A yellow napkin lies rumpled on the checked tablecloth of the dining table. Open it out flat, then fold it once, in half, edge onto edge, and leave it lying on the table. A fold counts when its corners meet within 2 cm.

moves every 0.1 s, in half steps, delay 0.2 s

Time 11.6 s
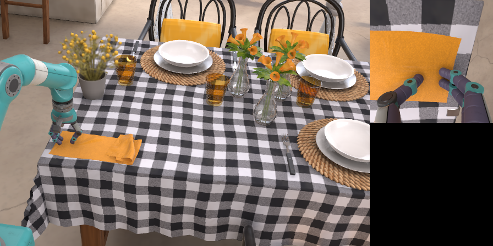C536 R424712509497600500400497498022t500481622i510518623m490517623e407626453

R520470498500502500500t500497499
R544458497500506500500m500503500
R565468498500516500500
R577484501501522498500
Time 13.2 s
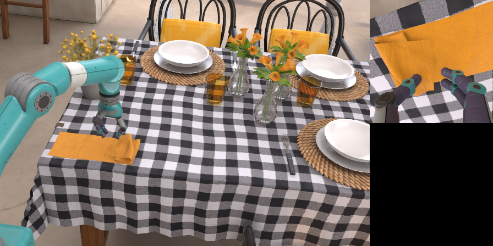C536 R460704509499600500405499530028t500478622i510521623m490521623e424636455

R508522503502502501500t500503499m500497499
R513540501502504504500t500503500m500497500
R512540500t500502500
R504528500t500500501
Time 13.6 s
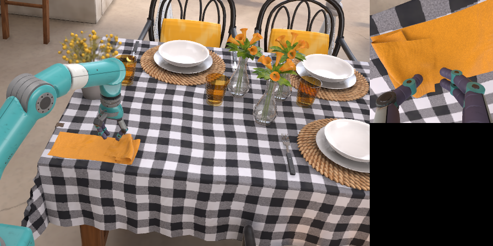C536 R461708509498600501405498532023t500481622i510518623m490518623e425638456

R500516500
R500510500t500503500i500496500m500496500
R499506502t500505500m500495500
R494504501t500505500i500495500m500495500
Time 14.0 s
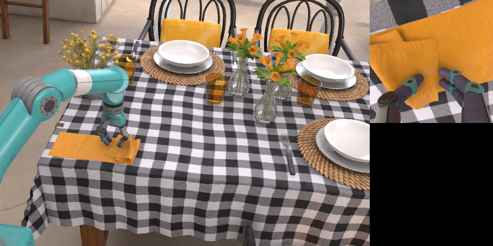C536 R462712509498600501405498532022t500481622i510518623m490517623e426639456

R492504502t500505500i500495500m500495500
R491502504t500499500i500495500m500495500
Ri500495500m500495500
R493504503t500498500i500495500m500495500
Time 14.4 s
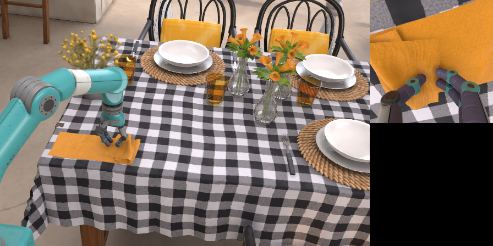C536 R461712509498600501405498532012t500485622i510512623m490511623e425639457

R493502503i500495500m500495500
R491502504i500495500m500495500
R491502504i500495500m500494500
R493502503i500495500m500494500
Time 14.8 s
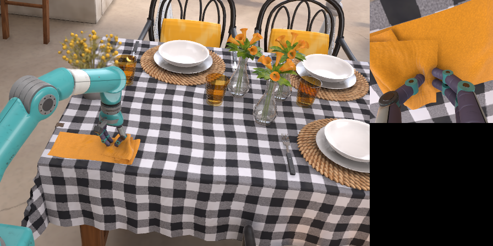C536 R460712510498600501405498532010t500483622i510507623m490506623e425639457

R496504502i500495500m500495500
Rt500502499i500499499m500498499
R497502501t500506498i500497498m500496498
R497500501t500510497i500495497m500494497
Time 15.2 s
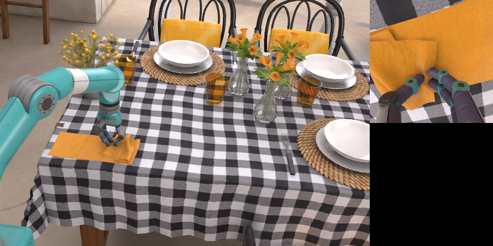C536 R459712510498600501405498532005t500482622i510501623m490501624e424638457

R499494502t500510497i500494497m500494497
R502484501
R508470498
R513462494m500495498
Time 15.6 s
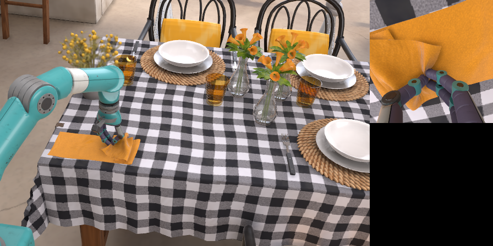C536 R458712510498600501405498532000t500489620i510499621m490498622e424638457

R510474495
hold
Rt500505498
hold
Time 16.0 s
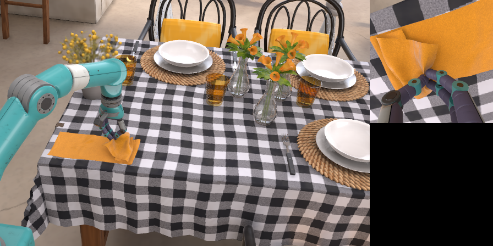C536 R460706510498600501405498532000t500489621i510499621m490497622e425637456

hold
hold
R513488499500498500500
R530476493500496500500
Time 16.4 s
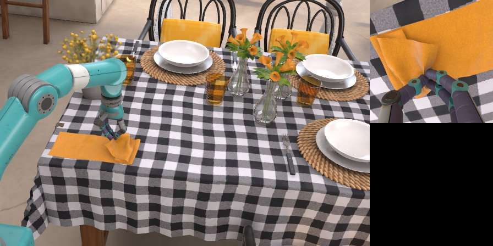C536 R460706510498600501405498532000t500489620i510499621m490497622e425637456

R554474489502494497500
R572476486503492495500
R583486484504490493500
R587494482505490492500
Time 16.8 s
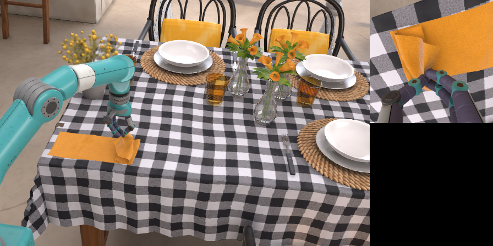C536 R468701508499600502404499529000t500489620i510499621m490497622e428639455

R590498481507492488500
R589500483510492485500
R589502483510492480500
R592502482512494477500
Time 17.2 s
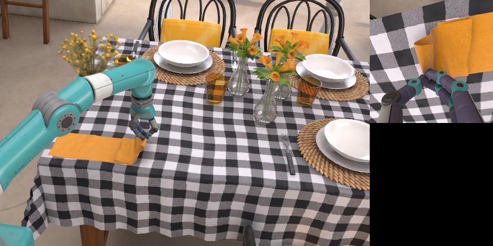C536 R490700504507599508402505521000t500489620i510499621m490497622e439649454

R589502483515496476500
R583506484512496477500
R575514486511496479500
R567524488508494479500
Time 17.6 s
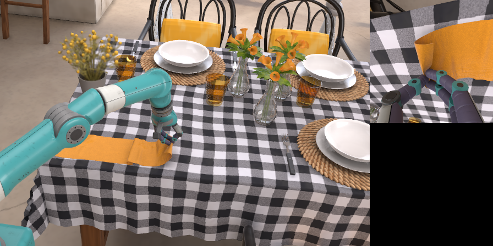C536 R509701500522596517404519518000t500489620i510499621m490497622e445654450

R560530488507494481500
R553532491506496483500
R543528492504496486500
R530520493502498489500
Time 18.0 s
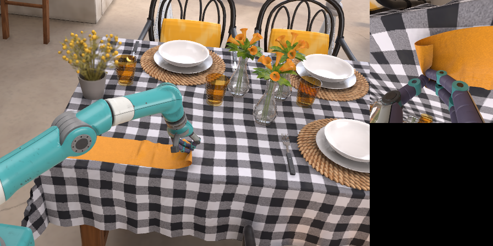C536 R520706498532592523406529516000t500489620i510499621m490497622e448656448

R515510498t500502499i500502500m500502499
R506504501501500498500t500497501i500512502m500512501
Rt500493502i500518502m500518501
Rt500492502i500517501m500519501
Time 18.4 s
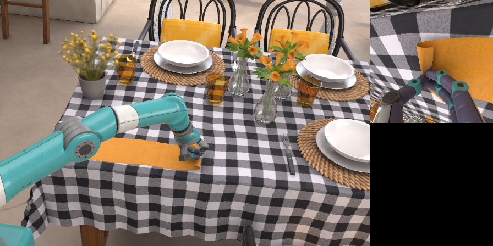C536 R526709497537589525407534515000t500489620i510500621m490498622e450659446

Rm500512500
Ri500505500m500506500
Rt500499500
R500496500t500497500i500504500m500504500
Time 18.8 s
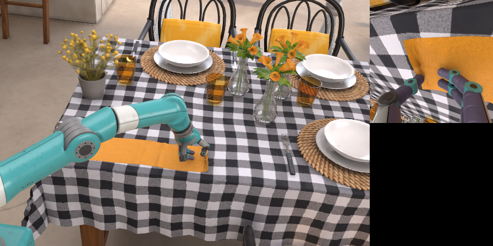C536 R526710497537589525407534515021t500482622i510517623m490516623e450660446

R500486500
R498474499
R496464500501500498500
R493460500502500497500
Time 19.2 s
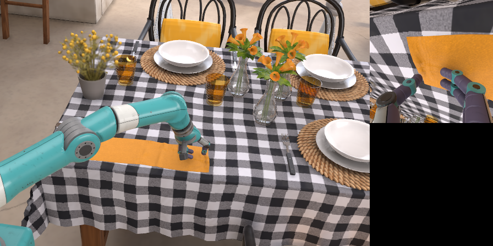C536 R526707497537589525407534515027t500479622i510520623m490520623e450659446

R494474501
R497490501
hold
hold
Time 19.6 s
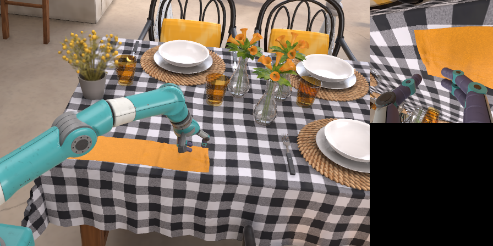C536 R525701497539588526408536516028t500479622i510521623m490521623e449655446

R480500502499500502500t500502499
R455502505497498505500t500505499i500497500m500497500
R424500509495498508500t500501500i500500501m500500501
R404502510493498512500t500503500i500497500m500497500
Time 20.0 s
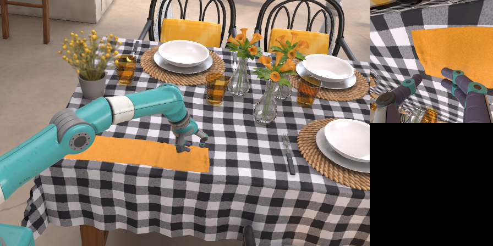C536 R522701498538589526408535515027t500480622i510521623m490521623e448653446

R394502511491498514500t500500501i500498500m500498500
R392504510491498514500t500502499m500497499
R392504510490498512500t500499500m500499500
R392504510490498512500
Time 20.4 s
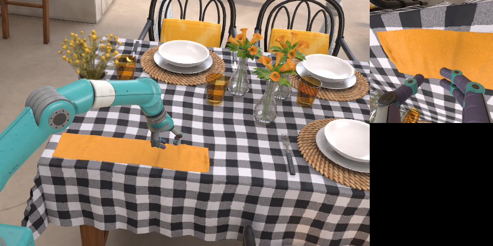C536 R502702500531593522405529512023t500482622i510519623m490518623e437638445

R394502511491498514500
R394502511490498515500
R392504510490498515500
R394504511491498514500
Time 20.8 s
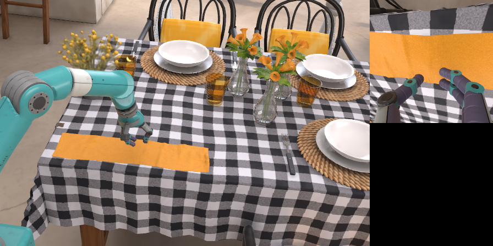C536 R476702502521597515402520509023t500481622i510518623m490518623e424628445

R394502511491498514500
R393502513491498514500
R393504513491498514500
R394504511491498514500
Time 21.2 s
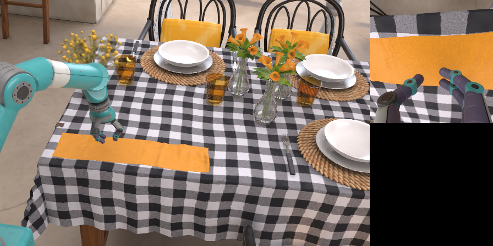C536 R453703504512599509401512507023t500481622i510518623m490518623e414623446

R394504511490498515500
R397502511491498514500
R416502509494498510500
R442502506495498508500
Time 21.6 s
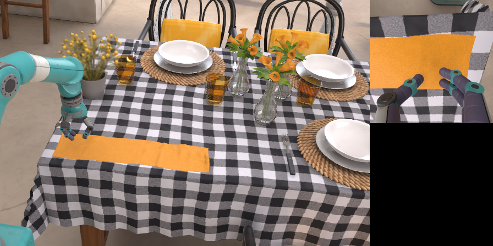C536 R430704505504600503400503505023t500481622i510518623m490518623e407622447

R470502502
hold
hold
R502500501
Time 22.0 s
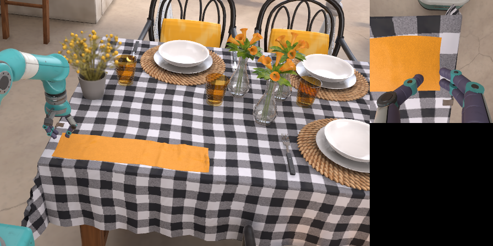C536 R422704506500600500400500504023t500481622i510518623m490518623e404622448

R501504503
R498520503500500504500
R496536507500500507500
R497538505501500506500
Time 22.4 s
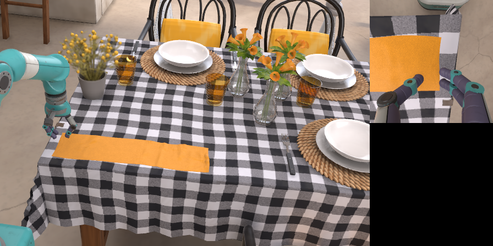C536 R422706506499600500400499504023t500481622i510518623m490518623e404623449

R498528503501500503500
R499518502
R500510500t500503500i500496500m500496500
R498504499t500504500i500495500m500495500
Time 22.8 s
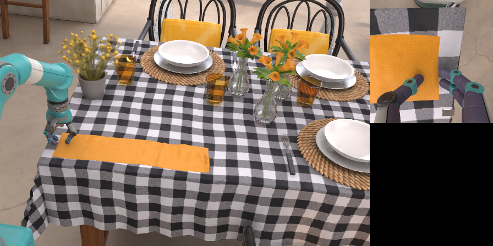C536 R421712507496600500400496504023t500481622i510518623m490518623e406625452

R494502501m500495500
R492502502t500504500i500495500m500495500
R492502502t500504500i500495500m500495500
R493502500t500504500i500495500m500495500
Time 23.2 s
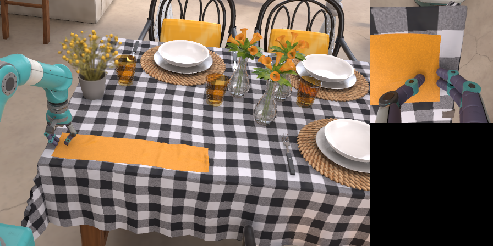C536 R421712507496600500400496504016t500484622i510514623m490513623e406625452

R493502500t500504500i500495500m500495500
R491502499t500504500i500495500m500495500
R491504499t500505500i500495500m500495500
R493504500t500505500i500495500m500495500
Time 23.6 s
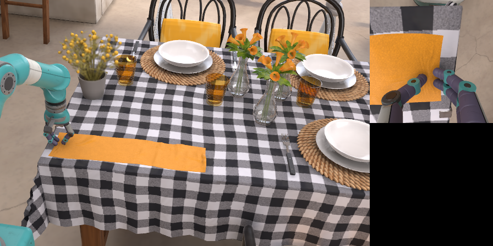C536 R419712507496600500400496504007t500487622i510508623m490508623e405625452

R493504500t500499500i500495500m500495500
Rt500499500i500495500m500494500
Rt500502499i500499499m500499499
R498502499t500506498i500497498m500498498
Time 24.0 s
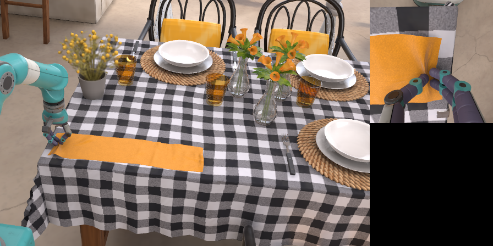C536 R418712507496600501400496504000t500488622i510503623m490503624e404624451

R500500500t500510497i500495497m500496497
R499494502t500510496i500495497m500495497
R500484500
R507470500i500496498
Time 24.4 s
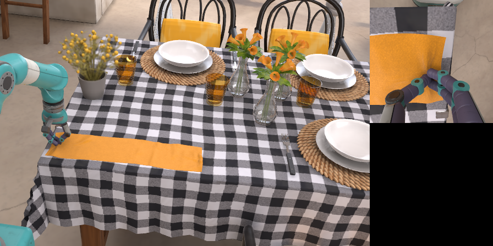C536 R418712507496600500400496504000t500493621i510500622m490500622e404624451

R514462500t500505498
R513474499
hold
R500500500
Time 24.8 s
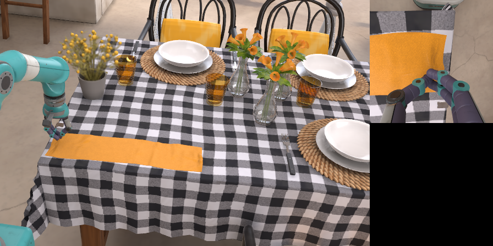C536 R420706507496600501400496504000t500494620i510500621m490500622e404623450

hold
Rt500502499i500498499m500498499
Rt500499500i500503500m500503500
Rt500493501i500511501m500511501
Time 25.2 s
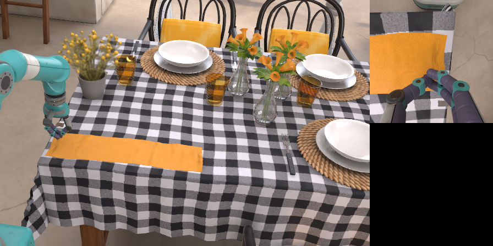C536 R420706507496600500400496504000t500494621i510500622m490500622e404623449

Rt500489501i500515501m500516501
Ri500514501
Rt500494501i500509501m500509501
hold
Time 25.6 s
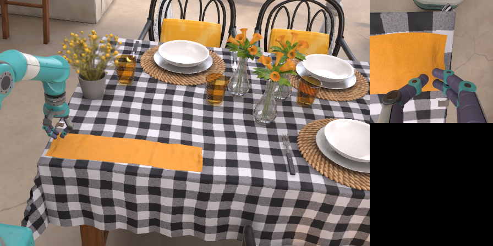C536 R420706507496600500400496504010t500487622i510510622m490511622e404623449

hold
R500502500
R492516497
R486530496501500498500
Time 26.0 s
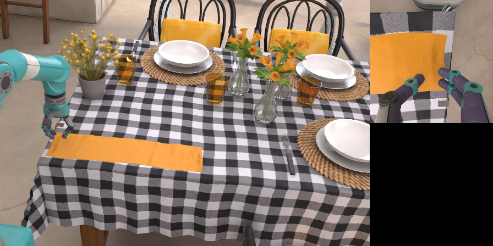C536 R420706507496600500400496504020t500483622i510517623m490516623e404623449

R488532497
R497524498
R500514500
R500508500
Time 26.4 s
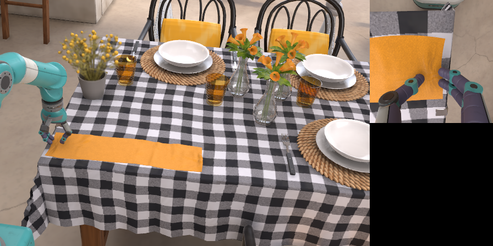C536 R418712507497600501400497504020t500483622i510517623m490516623e404624450

hold
hold
R497504501498500499500t500504500i500496500m500496500
R494504501i500495500m500495500
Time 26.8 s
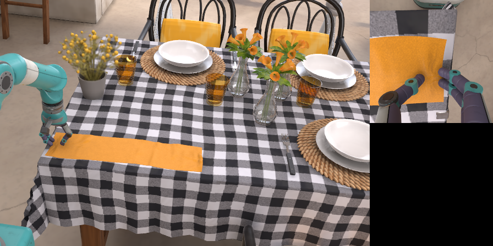C536 R418712507497600501400497504020t500483622i510517623m490516623e404624451

R493504500t500505500m500495500
R491504499t500500499i500495500m500495500
R491504499t500499500i500495500m500495500
R493504500i500495500m500495500
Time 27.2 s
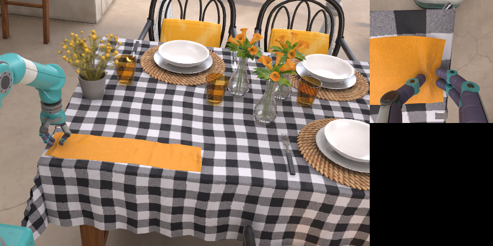C536 R417712507498600501400498504014t500485622i510512623m490512623e403624451

R493504500i500495500m500495500
R493504500i500495500m500495500
Rt500501500i500495500m500495500
Ri500495500m500494500
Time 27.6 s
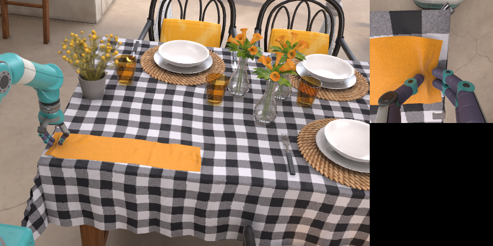C536 R416712507498600501400498504011t500482623i510507623m490507623e403624451

Ri500495500m500494500
Rt500503499i500499499m500498499
R497504501t500507498i500497498m500497498
R497500501t500511497i500495497m500495497
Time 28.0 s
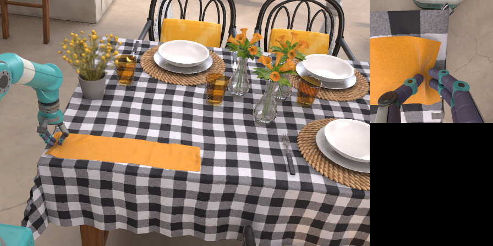C536 R416712507498600501400498504006t500481623i510502623m490501624e402623451

R498492499t500511496i500494497m500494497
R501482498t500507498
R507470500i500496499
R513464501
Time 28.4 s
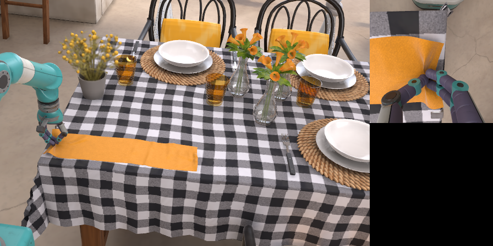C536 R415711507498600500400498504000t500489621i510499621m490498622e402623450

R512474500t500505498
Rt500506498i500496498m500495498
hold
hold
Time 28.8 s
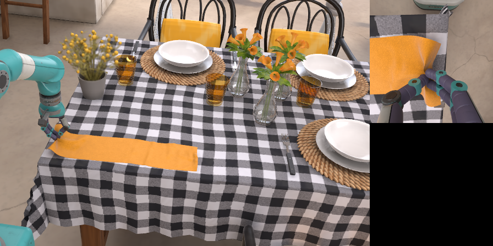C536 R417706507498600500400498504000t500489621i510498622m490498622e403622448

Ri500495498
hold
R508492498
R523478498
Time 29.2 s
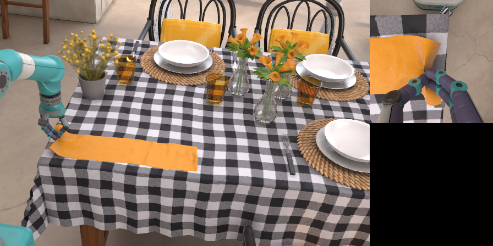C536 R417706507498600500400498504000t500489621i510498622m490498622e403622448

R543460496
R560442495
R573436494m500494498
R578446492499502497500
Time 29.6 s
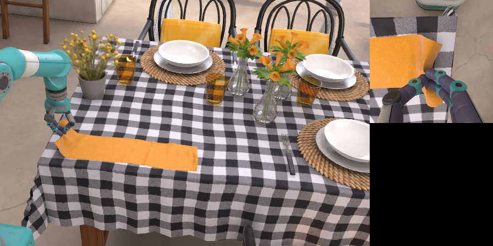C536 R426697506497600500400497504000t500489621i510498622m490498622e406621446

R585466492
R595484491t500507497
R601496490
R601500490499502497500m500495497
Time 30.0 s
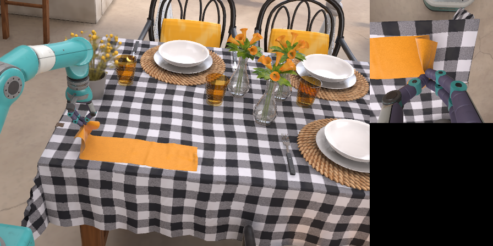C536 R444689504498600500400498505000t500489621i510498622m490497623e413624447

R601500490500502496500
R603500489503502495500
R603502489504502493500
R601502490504500493500
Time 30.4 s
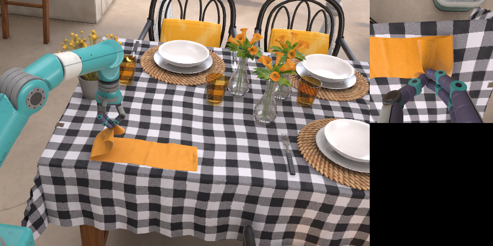C536 R466689502500600501400500506000t500489621i510498622m490497622e425632450

R592508492505500492500
R582516493506500490500
R573524494507500488500
R563530494509500486500
